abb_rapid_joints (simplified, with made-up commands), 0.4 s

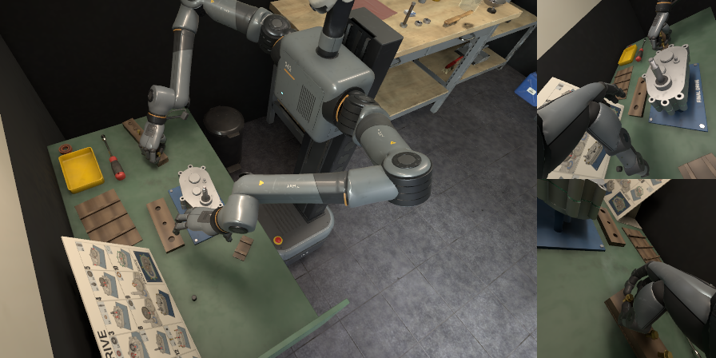R joints 84 75 -117 114 45 -16 52, 563 -190 845, 0 0 -100, 79 61 0, 3, tips 17 32 108, 25 59 109, 6 44 75, -13 40 67. L joints 106 86 -114 117 113 -31 -15, 561 220 979, 0 -1 -100, -64 77 0, 96, tips 17 22 117, 30 -115 118, 6 -116 119, -19 -116 116. Torso joints 640. Base. Camera 689 599 1807, -37 -44 -82, -85 52 10
T_ROB_R: MoveAbsJ [84.2,75.1,-116.5,113.7,45.3,-16.2,51.5], v10, fine, tool0;
T_ROB_R: g_MoveTo 3.2;
T_ROB_R: Set_thumb [17.3,31.8,107.8];
T_ROB_R: Set_index [25.1,59.2,109.2];
T_ROB_R: Set_middle [5.6,43.8,74.7];
T_ROB_R: Set_ring [-13.1,40.3,66.5];
T_ROB_L: MoveAbsJ [106.1,86.5,-114.4,116.9,113.5,-30.5,-14.6], v10, fine, tool0;
T_ROB_L: g_MoveTo 96.0;
T_ROB_L: Set_thumb [16.8,21.6,117.1];
T_ROB_L: Set_index [30.1,-114.9,118.0];
T_ROB_L: Set_middle [5.6,-116.1,119.2];
T_ROB_L: Set_ring [-18.9,-115.8,116.1];
Set_torso [640.0];
Set_base [0.0,0.0,0.0];

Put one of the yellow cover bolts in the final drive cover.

T_ROB_R: g_MoveTo 0.1;
T_ROB_R: Set_thumb [17.3,36.5,107.8];
T_ROB_R: Set_index [24.7,51.0,109.2];
T_ROB_R: Set_middle [5.6,43.8,74.8];
T_ROB_R: Set_ring [-13.3,39.8,66.5];
T_ROB_L: Set_thumb [16.7,21.6,117.1];
T_ROB_L: Set_index [30.6,-115.8,118.1];
T_ROB_L: Set_middle [5.6,-115.5,119.7];
T_ROB_L: Set_ring [-18.9,-115.2,116.3];
Set_base [-0.2,0.0,0.0];
